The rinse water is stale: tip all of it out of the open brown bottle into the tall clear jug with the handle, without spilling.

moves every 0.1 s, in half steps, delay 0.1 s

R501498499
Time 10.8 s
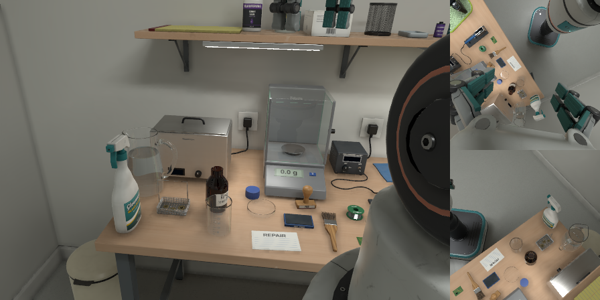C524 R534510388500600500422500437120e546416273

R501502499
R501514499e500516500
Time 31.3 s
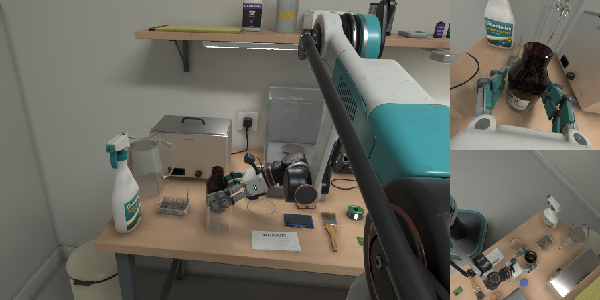C524 R494633458410542514515500599082e549517388

R520488495
R541478491
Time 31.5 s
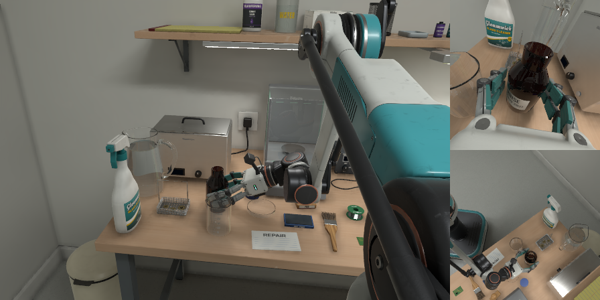C524 R495633458410542514515500599082e550516388

R560468487
R571462487
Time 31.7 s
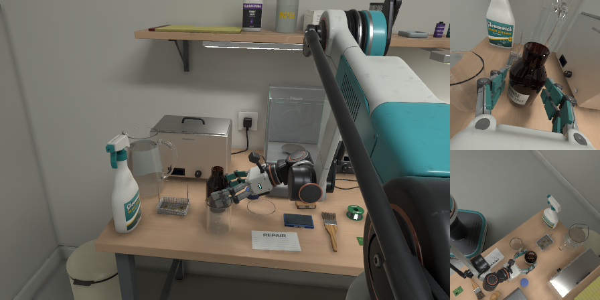C524 R501631457410542514515500599082e554513387

R575460486
R571462487
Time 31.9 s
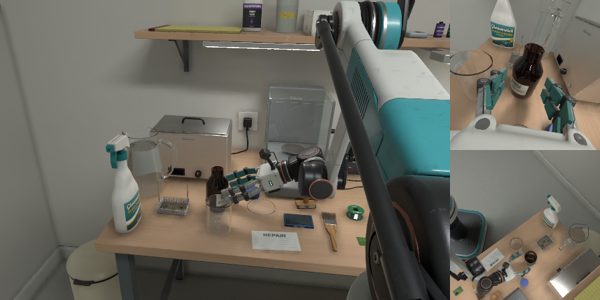C524 R509627456410542514516500599082e559509385

R560468490
R544476491
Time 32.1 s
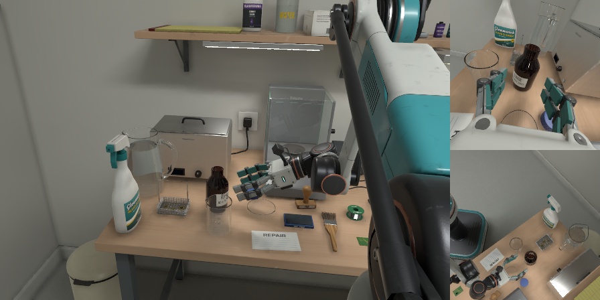C524 R517623455410542514515500599082e563507383

R523486495
R506494497
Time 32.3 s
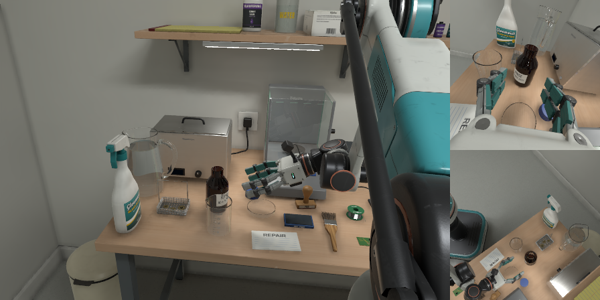C524 R521621454410542514515500599082e565506383

hold
hold
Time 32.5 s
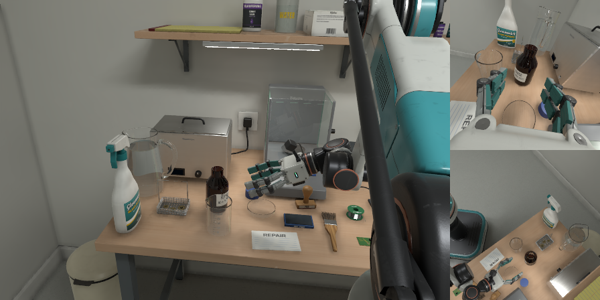C524 R521621454410542514515500599082e565506383

hold
hold
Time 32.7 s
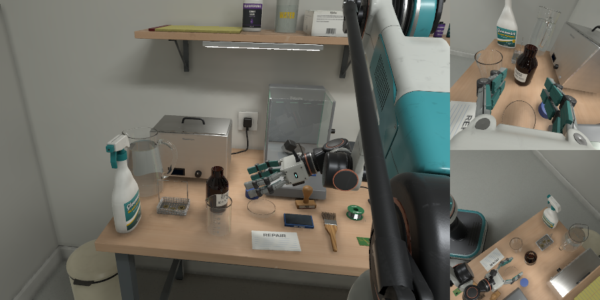C524 R521621454410542514515500599082e565506383

R500496497
hold
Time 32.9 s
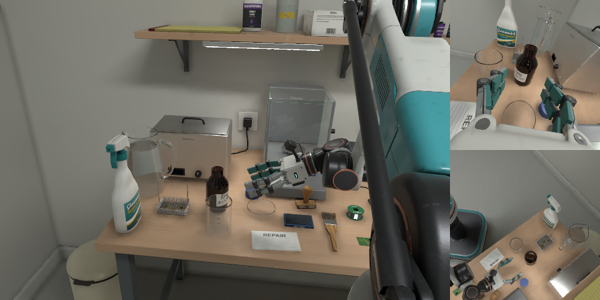C524 R521621454410542514515500599082e565506383

hold
hold
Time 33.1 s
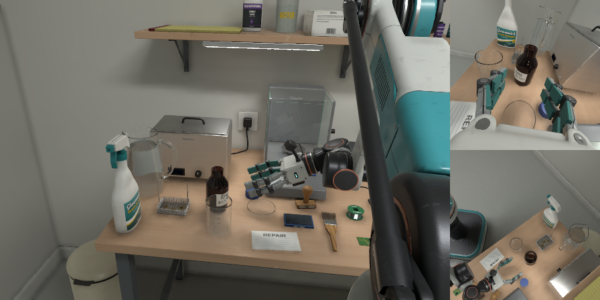C524 R521621454410542514515500599082e565505383

hold
hold
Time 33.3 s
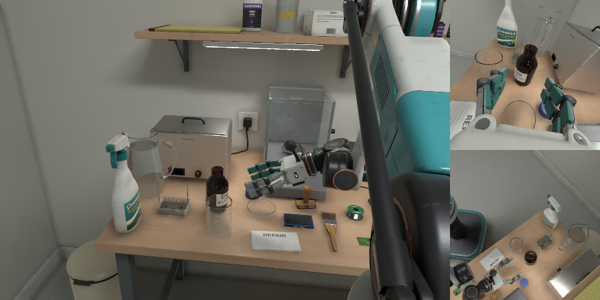C524 R521621454410542514515500599082e565505383

hold
hold
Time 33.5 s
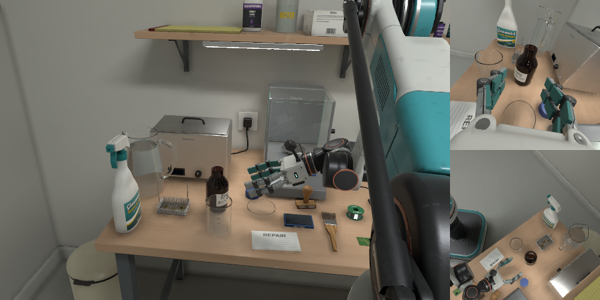C524 R521621454410542514515500599082e565505383

hold
hold
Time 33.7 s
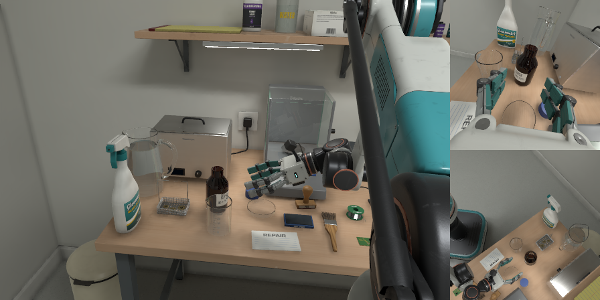C524 R521621454410542514515500599082e565505383

hold
hold
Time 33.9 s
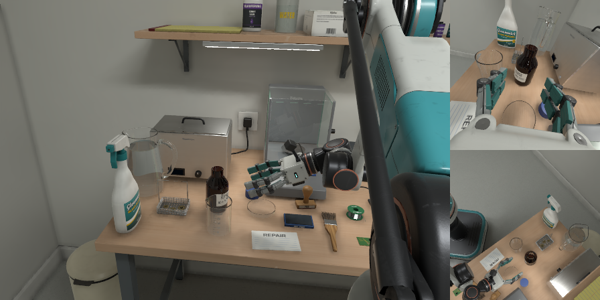C524 R521621454410542514515500599082e565505383

done
